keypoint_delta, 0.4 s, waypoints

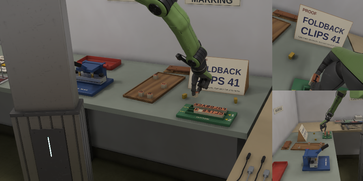R 217 723 1573, -24 97 5, 67 13 73, 8, tips 15 31 124, 15 63 125, 6 45 63, -10 43 56. Base. Camera 813, -3 41 91, 100 6 0

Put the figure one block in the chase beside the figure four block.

R475518442516504502497498497t501511497i502489497m500500500r500500500
